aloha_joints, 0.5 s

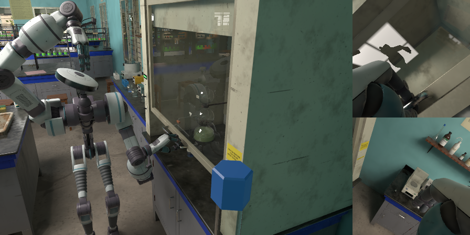R joints 169 23 -69 88 -79 115 -111, 507 10 705, 0 0 -100, 100 0 0, 119, tips 21 -14 152, 30 130 154, 6 130 155. L joints 55 13 -10 120 -96 -100 31, 584 450 228, -13 89 -44, 0 -44 -90, 0, tips 23 -57 149, 30 -70 154, 5 -69 154. Torso joints 396. Camera 1796 -61 918, -86 35 -37, 38 92 0
[0.953, 0.220, -0.177, 2.101, -1.667, -1.741, 0.538, 0.00, 0.023, -0.057, 0.149, 0.030, -0.070, 0.154, 0.005, -0.069, 0.154, 2.950, 0.404, -1.211, 1.530, -1.382, 2.011, -1.939, 1.00, 0.021, -0.014, 0.152, 0.030, 0.130, 0.154, 0.006, 0.130, 0.155, 0.396]

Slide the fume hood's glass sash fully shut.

[0.768, 0.213, -0.192, 1.992, -1.671, -1.802, 0.812, 0.00, 0.026, -0.079, 0.137, 0.029, -0.044, 0.143, 0.006, -0.058, 0.149, 2.947, 0.405, -1.212, 1.530, -1.383, 2.010, -1.940, 1.00, 0.021, -0.014, 0.152, 0.030, 0.130, 0.154, 0.006, 0.130, 0.155, 0.396]
